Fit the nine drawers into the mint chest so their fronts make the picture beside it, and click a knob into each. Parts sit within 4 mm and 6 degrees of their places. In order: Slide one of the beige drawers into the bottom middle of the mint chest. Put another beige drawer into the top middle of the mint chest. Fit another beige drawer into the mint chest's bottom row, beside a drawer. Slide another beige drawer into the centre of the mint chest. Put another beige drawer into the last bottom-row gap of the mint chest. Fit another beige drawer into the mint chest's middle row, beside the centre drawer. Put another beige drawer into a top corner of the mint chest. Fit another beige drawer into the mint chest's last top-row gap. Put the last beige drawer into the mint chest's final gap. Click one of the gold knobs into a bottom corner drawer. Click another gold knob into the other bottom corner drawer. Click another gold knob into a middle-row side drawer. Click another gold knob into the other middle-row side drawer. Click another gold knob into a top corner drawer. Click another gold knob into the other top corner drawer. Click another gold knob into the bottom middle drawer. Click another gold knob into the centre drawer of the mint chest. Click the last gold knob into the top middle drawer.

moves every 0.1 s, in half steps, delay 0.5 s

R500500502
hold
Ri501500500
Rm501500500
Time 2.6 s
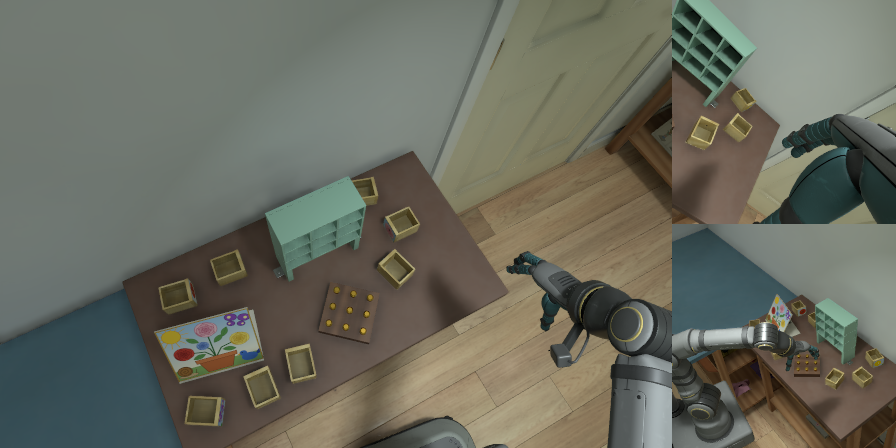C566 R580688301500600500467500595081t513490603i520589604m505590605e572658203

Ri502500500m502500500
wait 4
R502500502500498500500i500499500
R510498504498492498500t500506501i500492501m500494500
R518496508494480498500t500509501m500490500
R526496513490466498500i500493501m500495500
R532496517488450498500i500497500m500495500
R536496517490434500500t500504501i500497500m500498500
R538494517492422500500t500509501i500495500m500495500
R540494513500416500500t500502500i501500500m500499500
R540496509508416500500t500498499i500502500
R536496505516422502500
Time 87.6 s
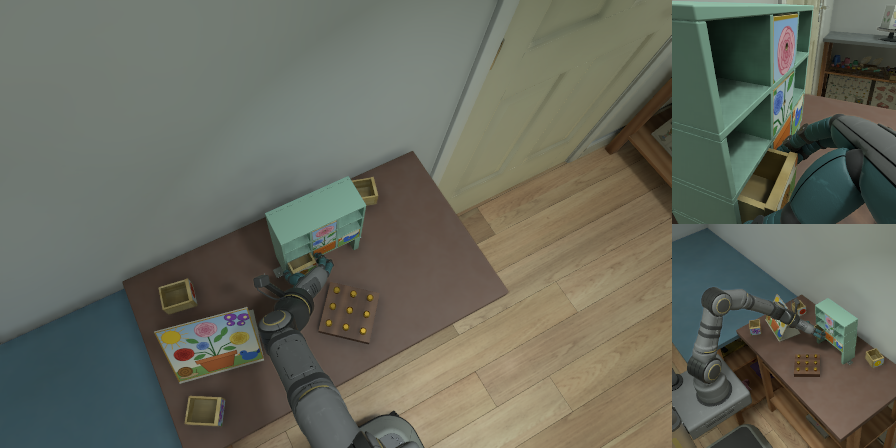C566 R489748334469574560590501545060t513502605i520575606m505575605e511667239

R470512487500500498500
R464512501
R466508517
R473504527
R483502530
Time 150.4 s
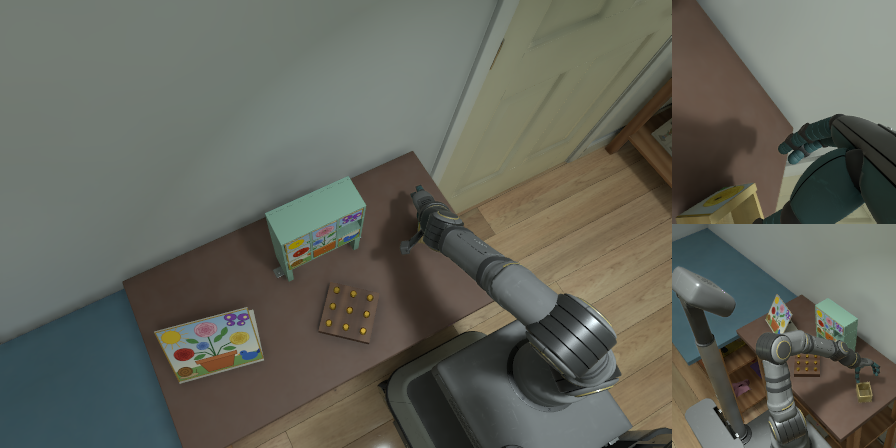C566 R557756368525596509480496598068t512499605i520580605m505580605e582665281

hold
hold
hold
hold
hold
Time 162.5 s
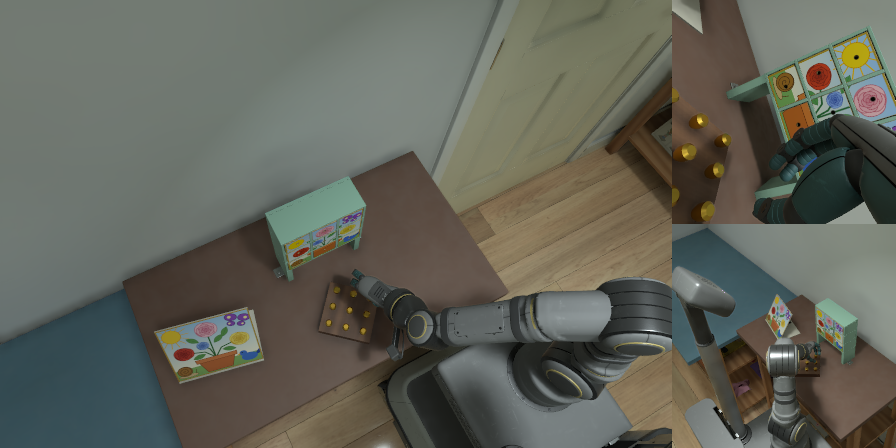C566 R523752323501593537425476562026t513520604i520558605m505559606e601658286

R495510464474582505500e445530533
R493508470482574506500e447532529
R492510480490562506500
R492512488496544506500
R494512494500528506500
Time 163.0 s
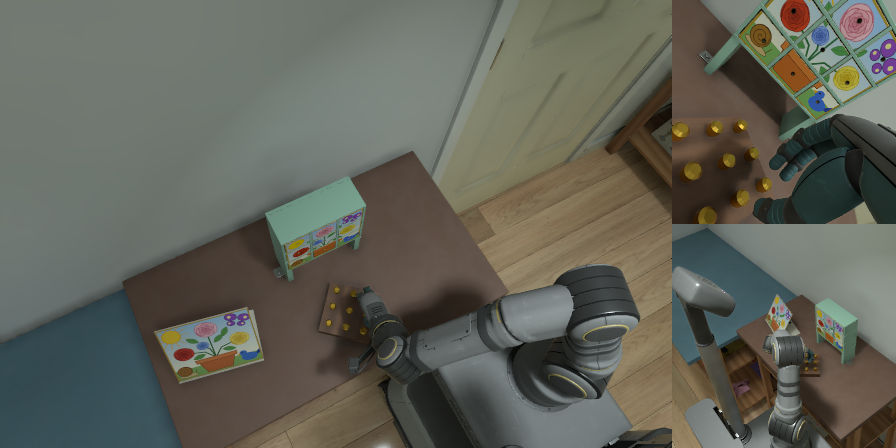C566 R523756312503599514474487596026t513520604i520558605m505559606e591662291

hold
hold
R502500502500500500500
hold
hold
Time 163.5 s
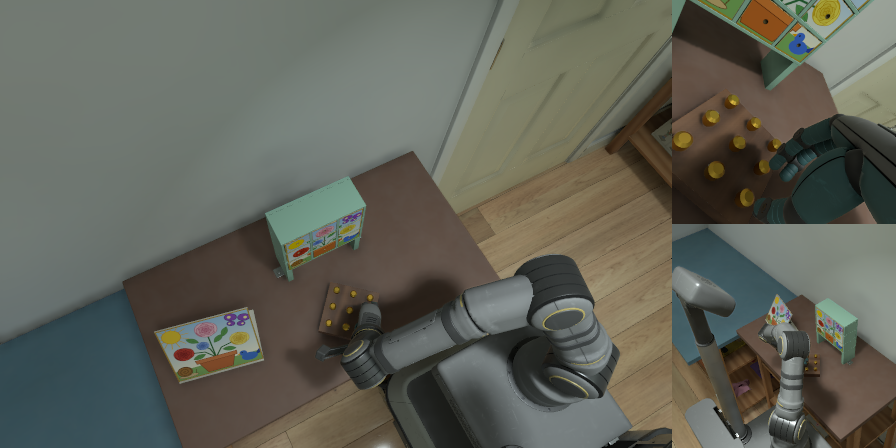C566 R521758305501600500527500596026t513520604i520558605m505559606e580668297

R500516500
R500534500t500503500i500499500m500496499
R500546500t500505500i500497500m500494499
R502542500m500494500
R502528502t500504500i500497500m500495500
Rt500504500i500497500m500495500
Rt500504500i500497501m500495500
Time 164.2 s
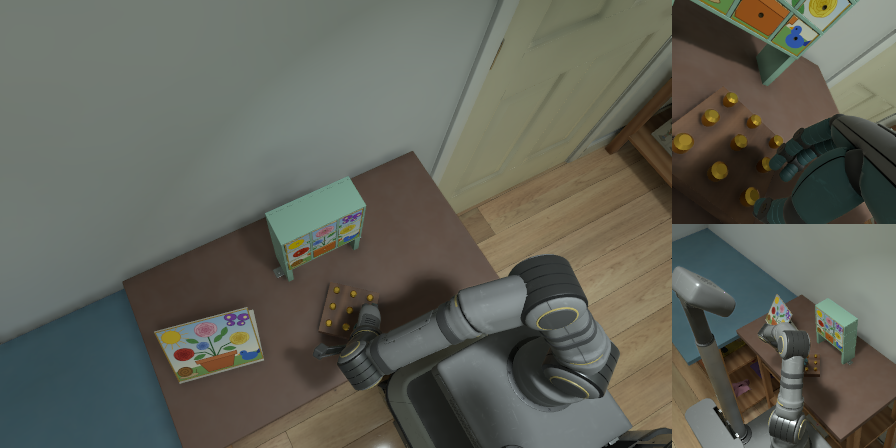C566 R521760305500600500532500595026t513520604i520558605m505559606e578669297

Rt500504500i500496500m500495500
Rt500499500i500496500m500500499
R500500500i500494500m500501500
hold
R500496500i500495500
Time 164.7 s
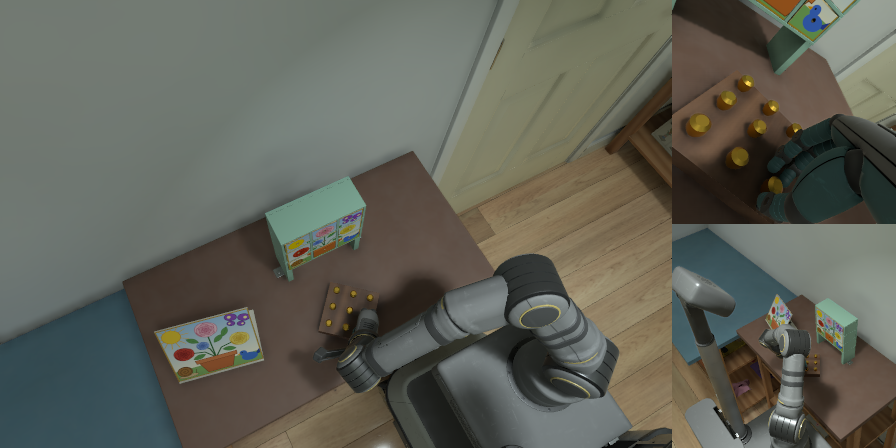C566 R521767304500600500532500595015t513526604i520554605m505551605e574672298

R502484502t500502499i499499499m500499499
R500468504502502500500t500507499i499497499m500497499
R494456510514508506500
R484452516528518515500m500497499
R471458523543530523500t501506498m500496498
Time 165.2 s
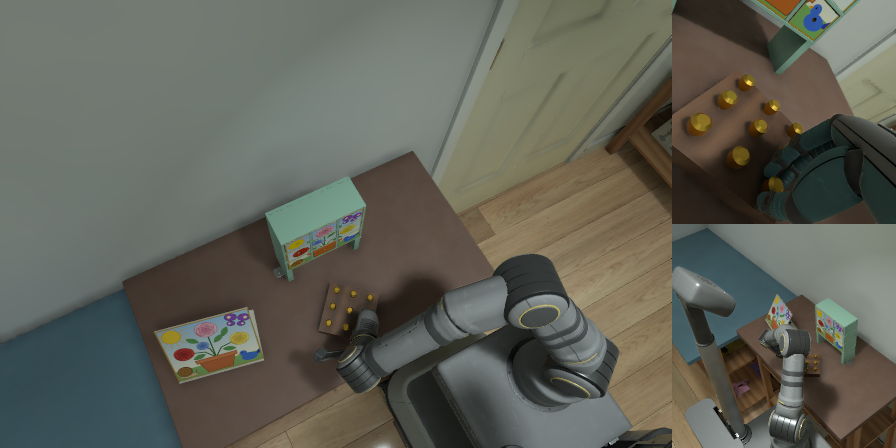C566 R521767304500600500532500595012t513525605i521548606m505550606e574673298

R459468529553538531500t501507498i499496498
R451478533561540537500t501508497m500495498
R445484537567538544500t501509497i499495498
R443488539571532548500t501510497m499495498
R441490541573526550500
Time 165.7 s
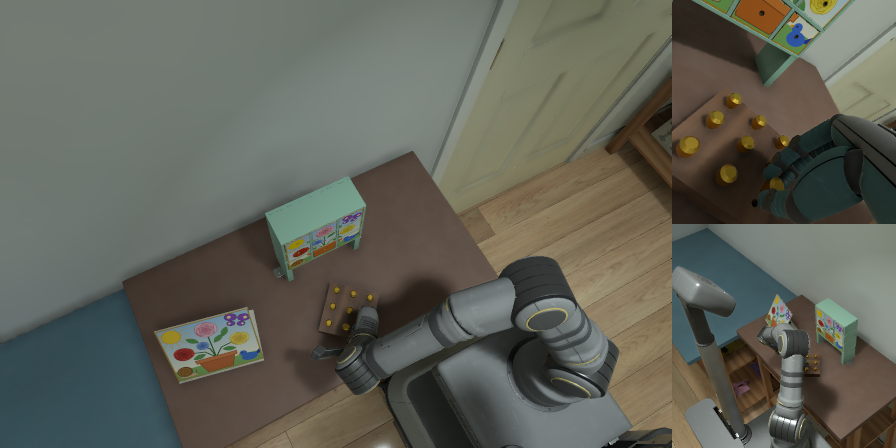C566 R519761306497600507536494593009t513527605i520547606m505550606e575671297

R443492541575516552500
R445492541575506554500
R451494539573498554500
R455494539569494552500e463582459
R463496535559492547500e471576463
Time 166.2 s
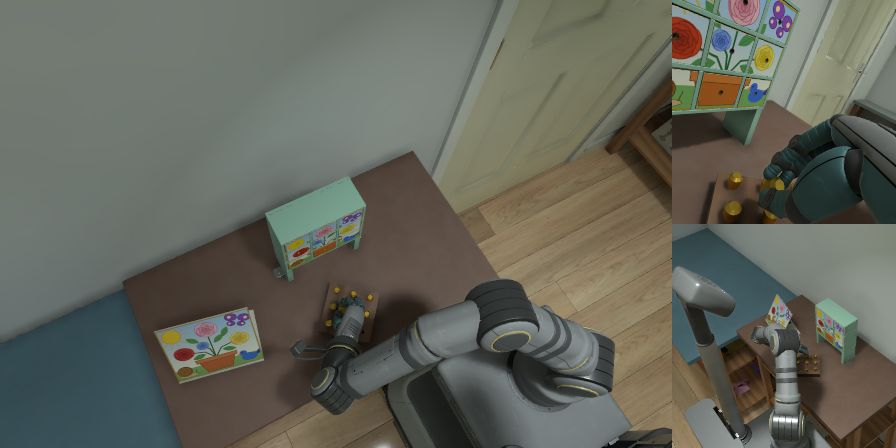C566 R508755314480582553565471570008t513528604i520547605m506549605e563681290

R471496531547492541500e479566470
R481496530531494529500e486548482
R485498528518496516500e492532490
R492500520
hold
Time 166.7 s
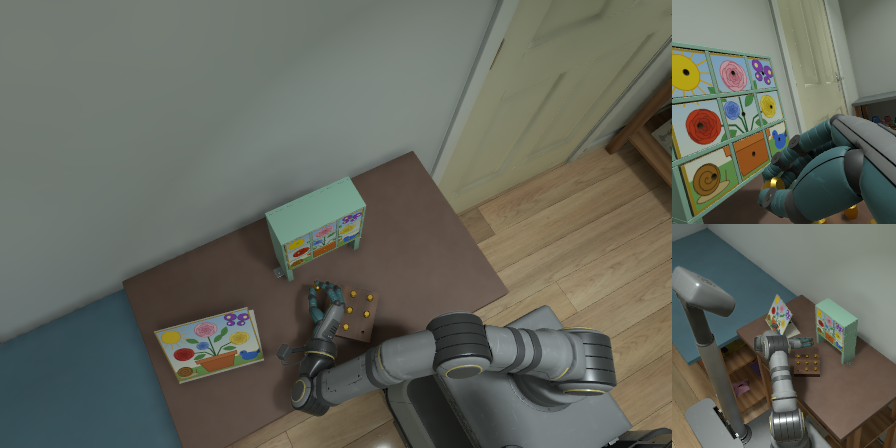C566 R496752324461530587582468548007t513528604i520546605m505549605e552698283

hold
hold
R498494504498500498500t500509497m500494497
R496492508496500498500
R496492510
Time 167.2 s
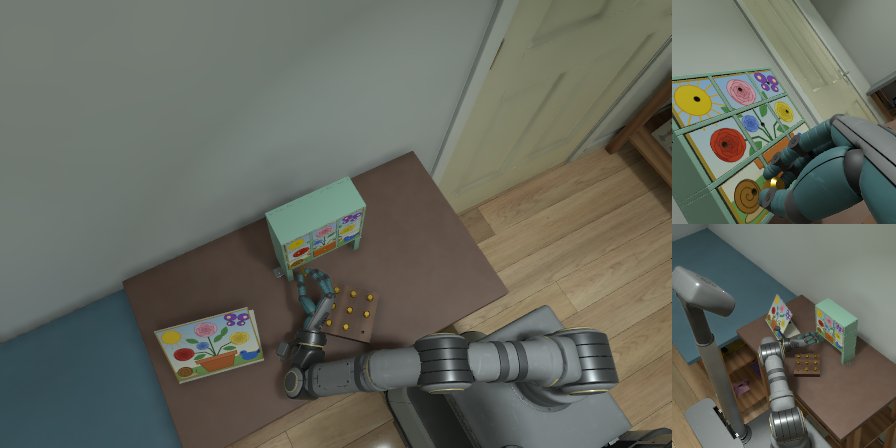C566 R491751330455500589586474544007t513528604i520546605m505549605e549708279

R498496510t499507498i499497499m500495498
R500498510t499506498i499498499m500496498
R500500510
R500500508
R498500508
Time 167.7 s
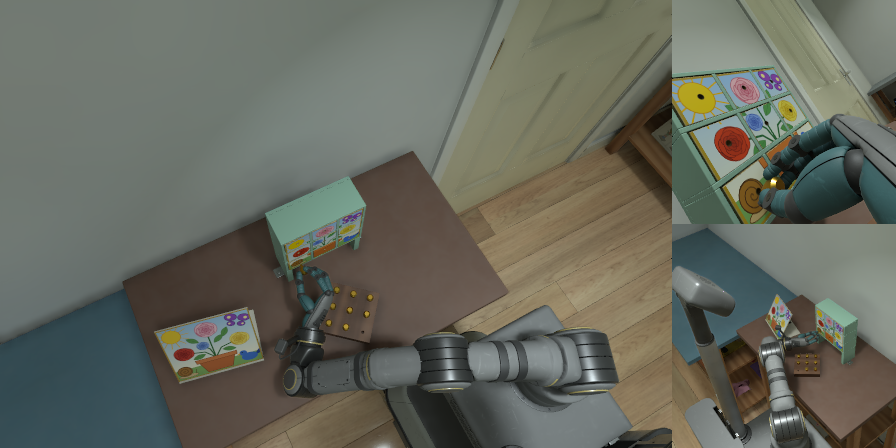C566 R490750331454502589586474544007t513528604i520546605m505549605e549708279

hold
hold
hold
R498498508t501510497i499497499m500495498
R496498514t502515495i499494498m500493497
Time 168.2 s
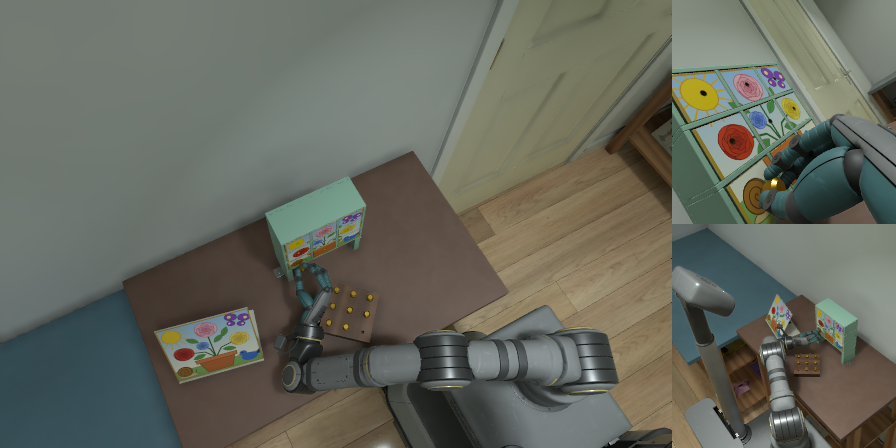C566 R490750333454502589586474544008t512528604i520546605m505549605e549708280

R494498518
R494500518m500492497
R494500516
hold
hold
hold
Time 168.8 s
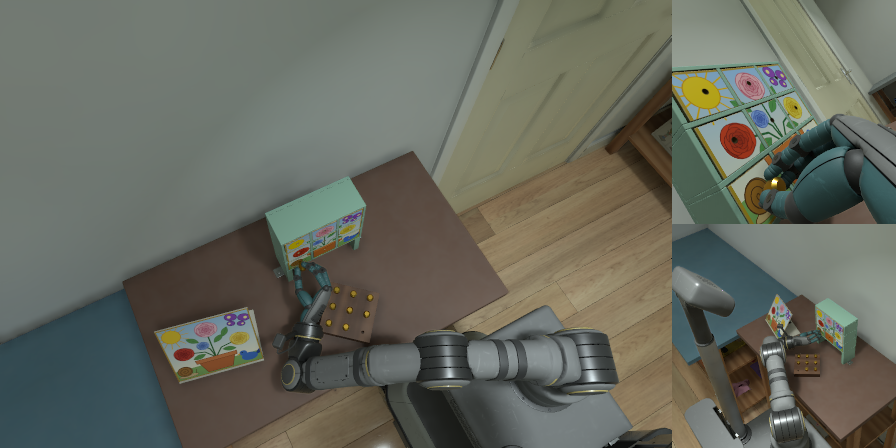C566 R489750333454502589586474544007t512528604i520546605m505549605e549709280

R500500508t501507498i499497499m500496498
R500500506t500499500i500499500m500499500
Ri500501500m500501500
R500500504t500499500i500502500m500502500
Rt500498500i500503500m500503500
R502500500t500498500i500503500m500503500
R510498486t500492500i501512500m500508500
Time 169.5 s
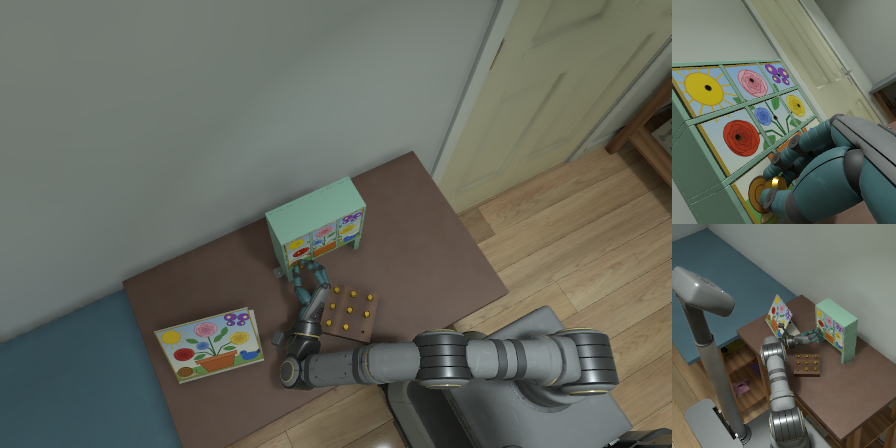C566 R489750335454502589586474544007t512528604i520546605m505549605e548709281

R517498472498500498500i501513500m500506500
R521498464490500496500t501496500i500509500
R525498467478502489500i499503500
R535500469458506479500t501500501
R545504469439508469500
R557506469425510462500
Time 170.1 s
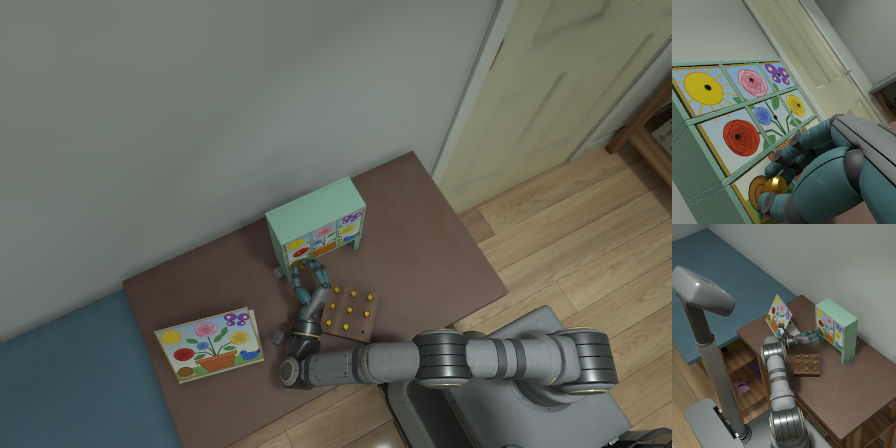C566 R489750334454502589586474544016t512524604i520551605m505554605e549709281

R565506469415510458500
R569506472411508458500
R573506474409504458500
R575508476409500460500
R573510478411496462500
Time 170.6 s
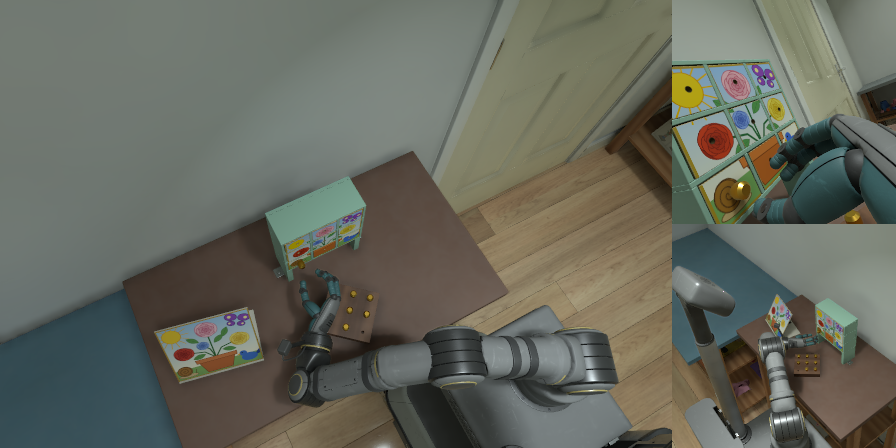C566 R495751327458526587584475548027t513520605i520559605m505558605e552697280

R566510482419494466500
R556510485431494470500
R542512491447496477500
R528512497460498481500
R516508498476500487500
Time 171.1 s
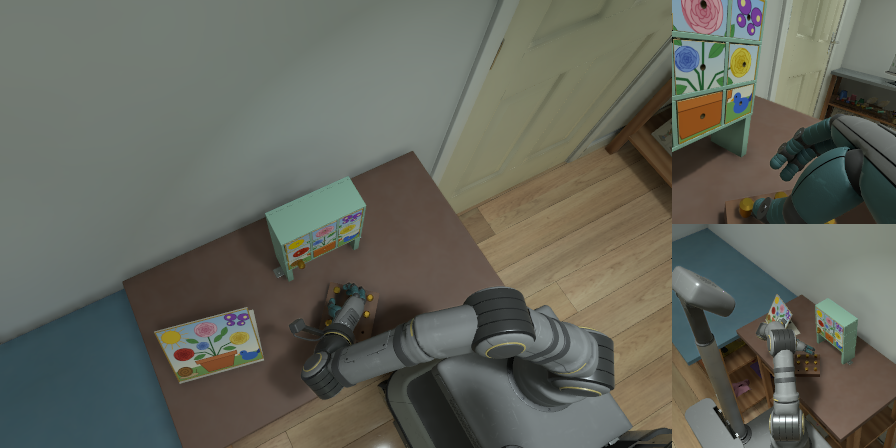C566 R510755319479583551579484559027t513520605i520559605m505558605e565678290

R508504500488500494500
hold
hold
hold
R502518502e494506494
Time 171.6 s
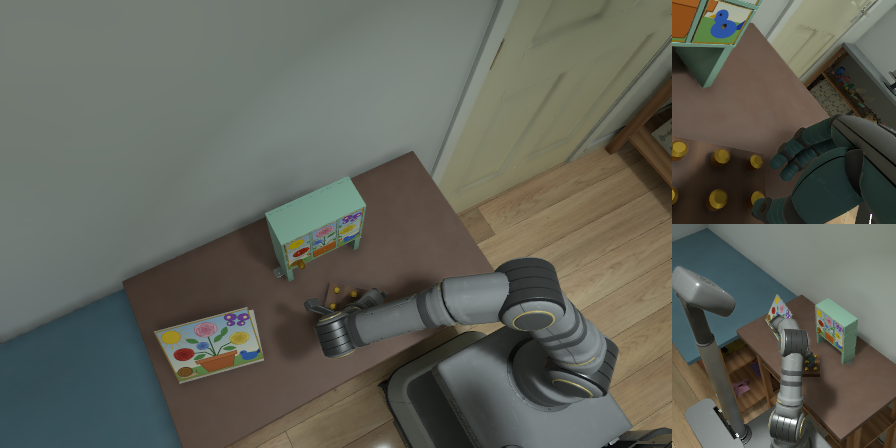C566 R522758314498600505575499566027t513520605i520559605m505558605e573673298

R502536502t500504500i500499501m500498501
R502546502502502502500t500506500i500497501m500496501
R502542502i500496500m500495500
R502528502t500505500i500494500m500494500
Rt500505500i500494500m500494500
Rt500505500i500495500m500495500
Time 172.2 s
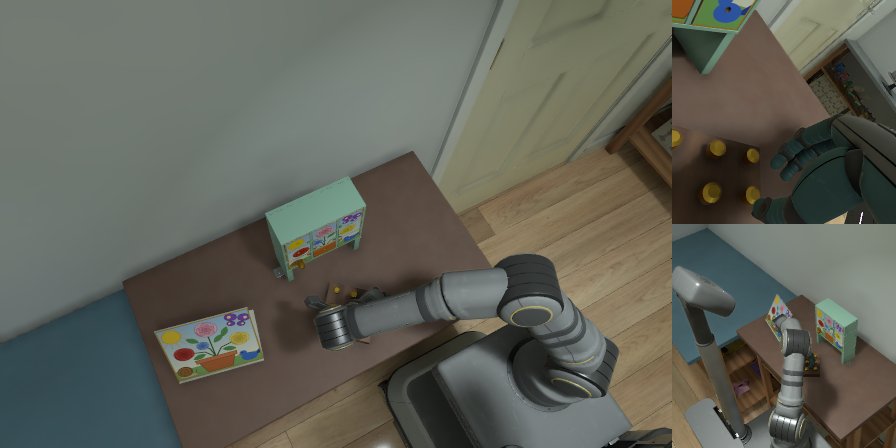C566 R523760314500600500575500566027t513520605i520559605m505558605e573673299

Rt500506500i500494500m500494500
Rt500500499i500494499m500499499
Ri500494500
Rt500502499i500497500m500498499
R500496500t500510498i499499499m500495499
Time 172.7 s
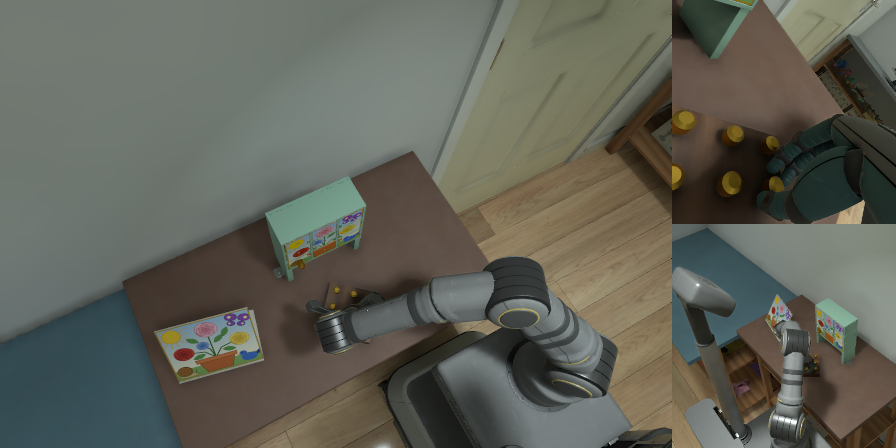C566 R523767314500600500576500565014t513527605i520554606m505552606e570676299

R500484500t501514497i499498498m500494498
R500472500
R502466504510498506500t501511497
R500468506524498513500i499496499m499493497
R498468514544498521500t500510497i499495499
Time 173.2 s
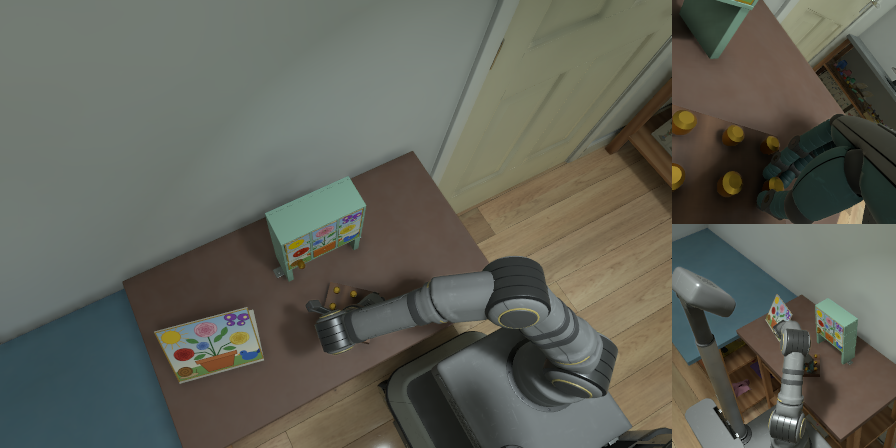C566 R523767314499600501576500565010t513526605i520547606m505550605e570676299

R495468522559500527500
R495470534571500534500t500511497i499495498
R495474544577498536500t501512496i499495498m500492497
R495478550579498538500t501513496i499495498
R495482554579498540500
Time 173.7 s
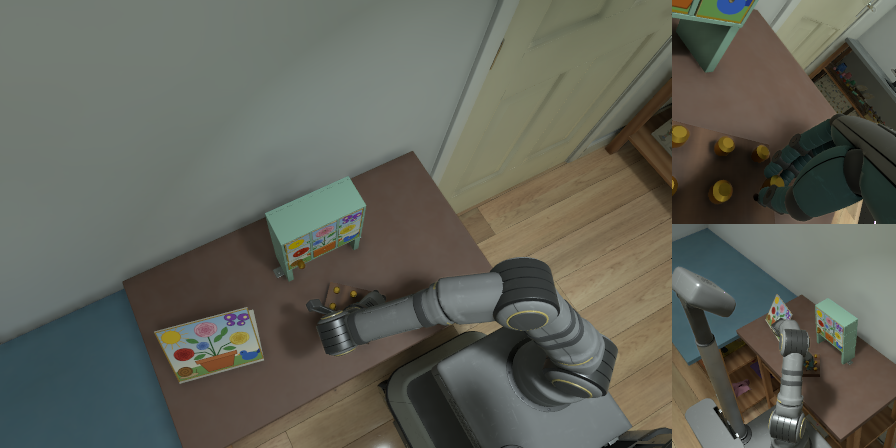C566 R523762314496600506575499566007t513529605i520548605m506550606e572674297

R495486556579498542500
R495490560579498542500
R495492558577498540500
R495494556573498538500
R497496548563498533500
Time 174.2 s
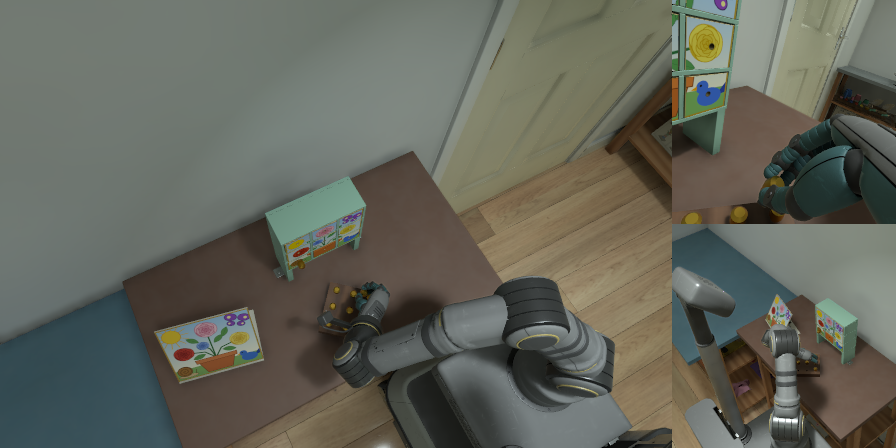C566 R521756323475580554577483562007t513529605i520548605m505550606e572672290

R495498540549498527500
R493498534532498519500
R491498530516500510500
R493498522506500504500
hold
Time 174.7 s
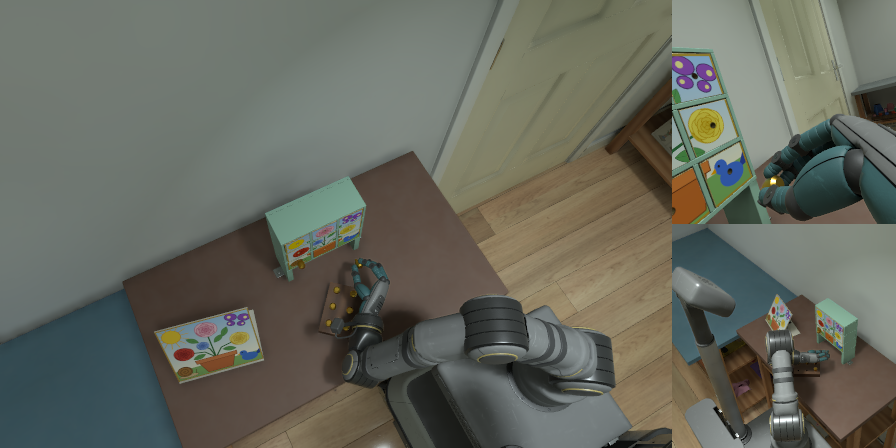C566 R519752336457528586583474550007t513529605i520548605m505550606e561683287

hold
hold
R498498504498502500500
R494498506498504500500
R494498508
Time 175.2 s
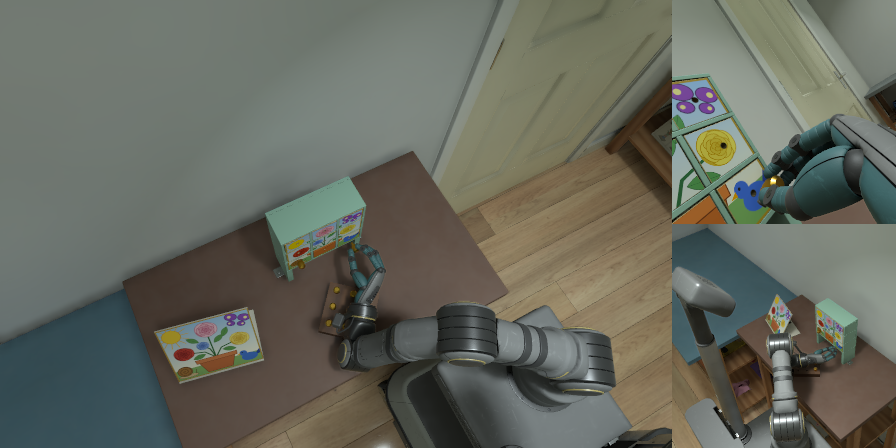C566 R517751344455500589586474544007t513529605i520548605m505550606e555692287

R496498508
R498498508
R500500510
R500500510
R498500508
hold
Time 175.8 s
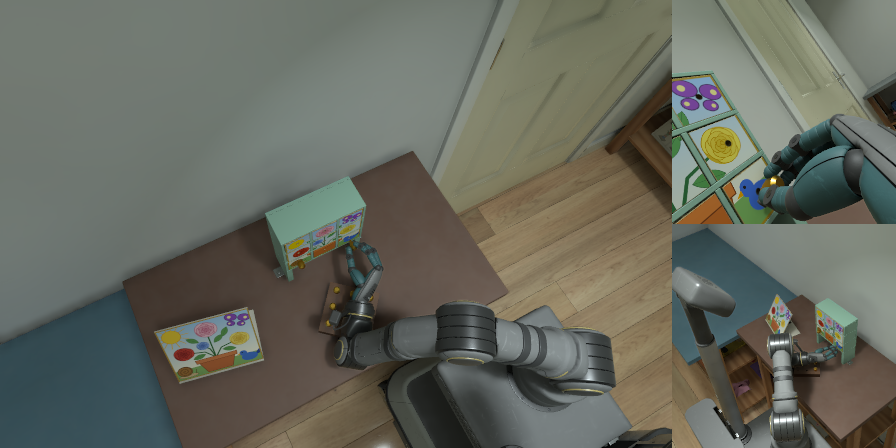C566 R516751345456501590587474543007t513529605i520548605m505550606e555693288

hold
hold
R498500508t501517494i498493497m500490495
R496500514i498492497
R494498518t501518493m499489495
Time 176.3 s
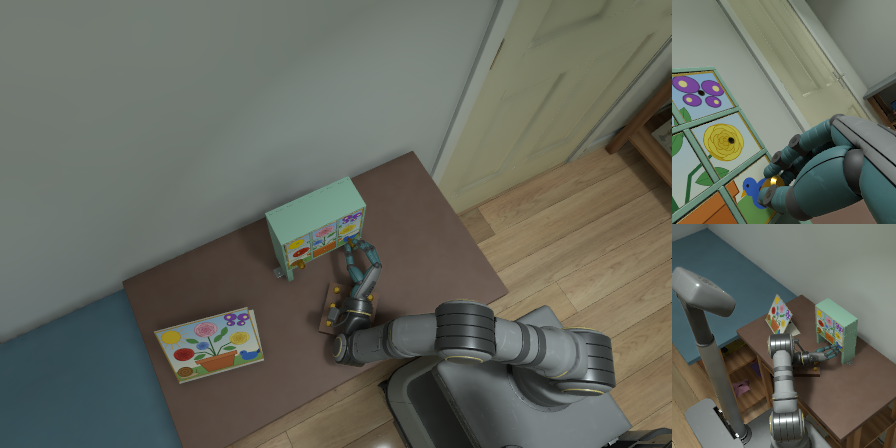C566 R516751346456501590587474543007t513529605i520548605m505550606e555693288

R492498520
hold
hold
hold
R498500508t500509498i499496499m500495498
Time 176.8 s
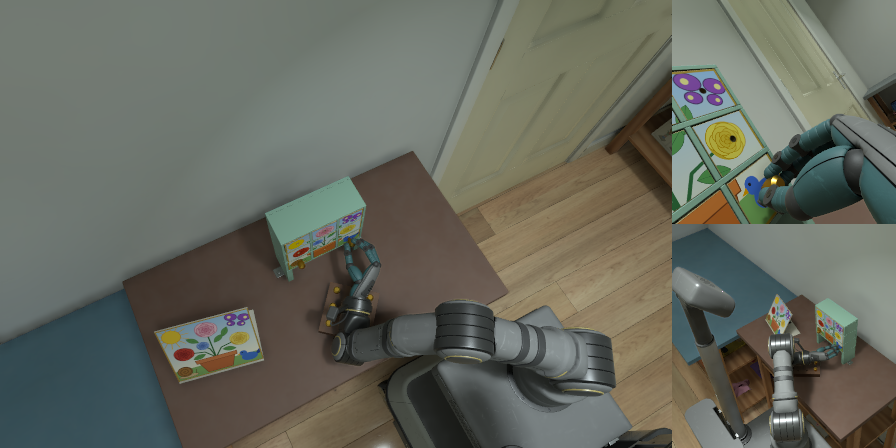C566 R515751347456501590587474542006t513529605i520547605m506550606e555693289

R500500506t501500500i500499500m500499500
R500500504t500499500i500501500m500501500
R500500504t500499500i500502500m500502500
Rt500498500i500502500m500502500
R502500500t500497500i500503500m500503500
R508500488t499491499i500509499m500508499
R515500474498500498500t499489499i500510499
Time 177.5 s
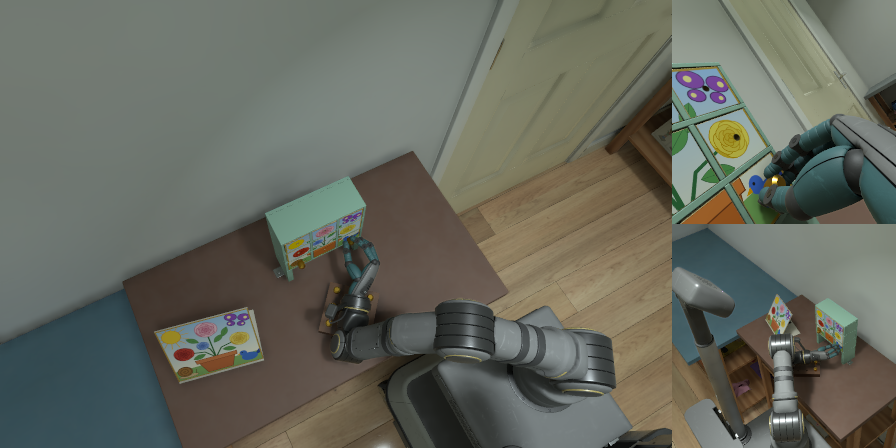C566 R515750348456501590587474543007t513529605i520548605m505550606e554694289

R519498466492500496500t499494500i500507500m501505500
R517498468484502492500t500498500i500502501m501501500
R515498470466504483500
R513500470451506475500
R513500466437506469500
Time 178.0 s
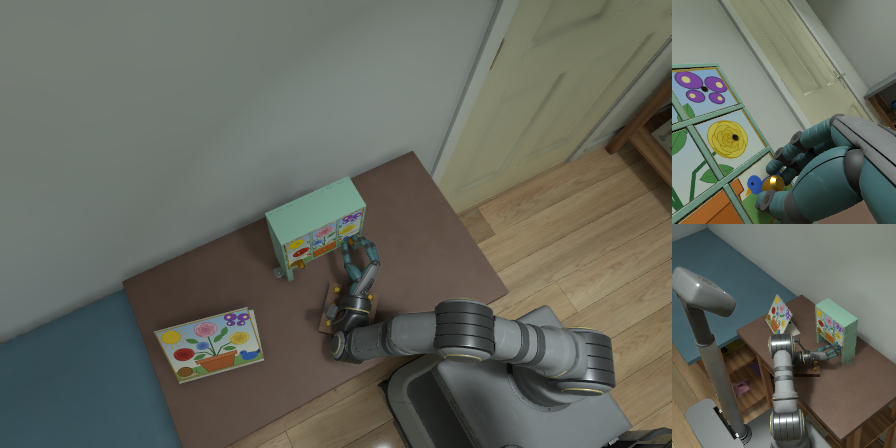C566 R515750347456501590587474543019t513524605i520554605m505556605e554694289

R515504466427508464500
R513506466423508462500
R513506466421506462500
R513506466421502464500
R515508470421498466500
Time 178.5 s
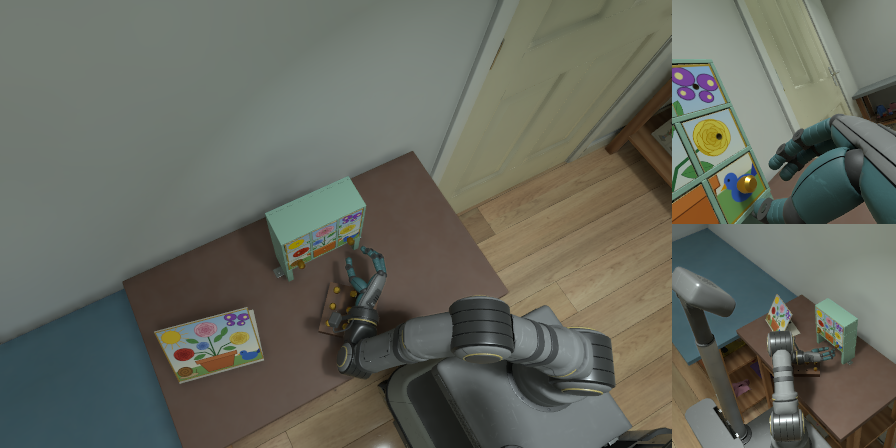C566 R518751339460525588585474546026t513520604i520558606m506559605e559686288

R515508472423496468500
R515510474425494470500
R513510478433494472500
R510510484443494477500
R506510490456496481500
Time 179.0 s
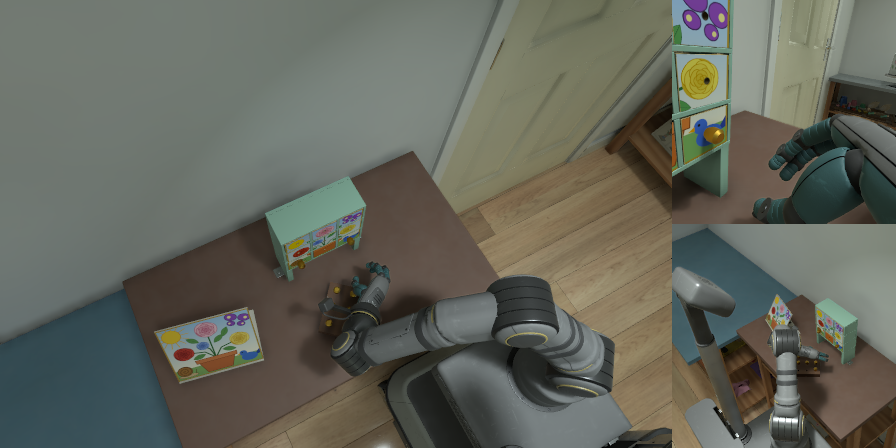C566 R522755331478578558581481556026t513520604i520558606m506559605e570674292

R504510494468498485500
R504508498480500492500
hold
hold
hold
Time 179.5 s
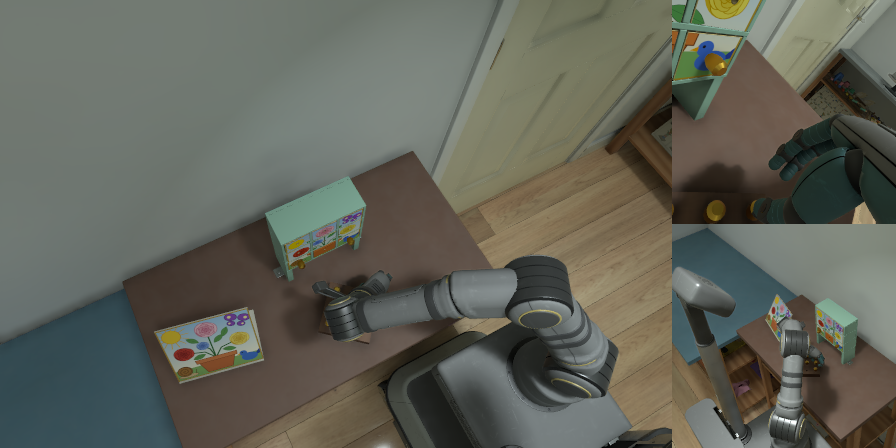C566 R525758324495599511576496565026t513520604i520558606m506559605e576671298

R500518500500498500500
R500534500t500503500i500496500m500497500
R502544500t500505500i500493500m500495500
R502540502t500505500m500495500
R502528502t500505500i500493500m500495500
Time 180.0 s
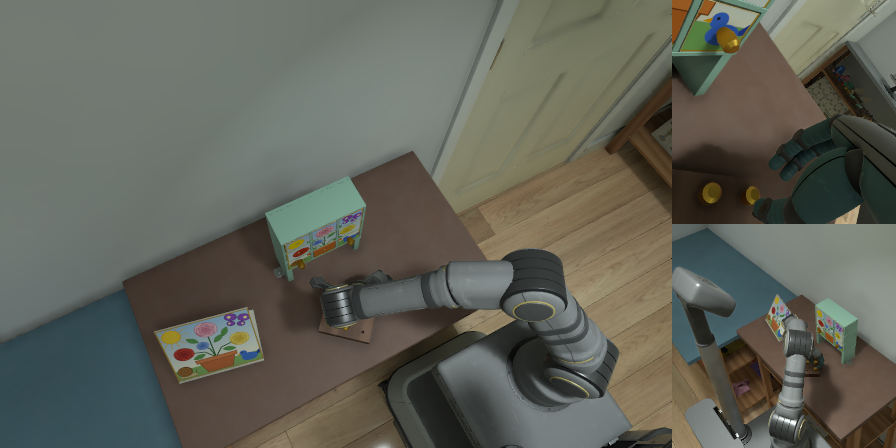C566 R525759323500600500575500566026t513520604i520558606m506559605e575673301

Rt500504500i500493500m500495500
Rt500504500i500493499m500495500
Rt500504500i499493499m500495500
Rt500501500i499497499m500499500
Rt500505499i499497499m500498499
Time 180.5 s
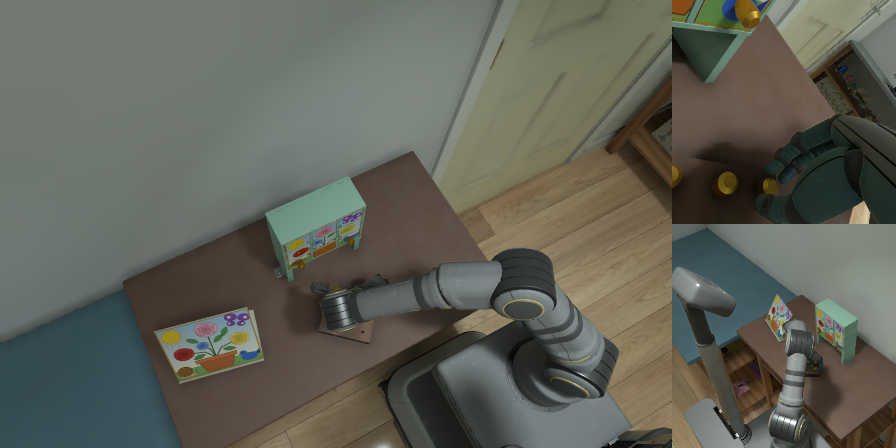C566 R525766323500600500575500566017t513524604i520552606m506554605e573675302

Rt501509497i499496498m499497498
R502498500t501512496i499494498m499495497
R502484500502500500500
R500466500506500504500t501511497i498493498m500494498
R490454498522502511500i498494498
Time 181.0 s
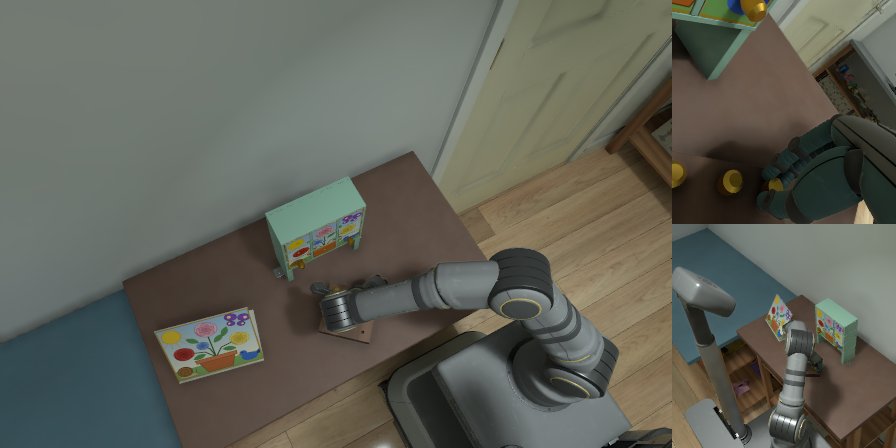C566 R525767323500600500575500566010t513526605i520546606m506550606e572676302

R476448497540504519500
R454448495561510527500e483496450
R438448497575514532500
R426452496583514536500
R422454500589510536500
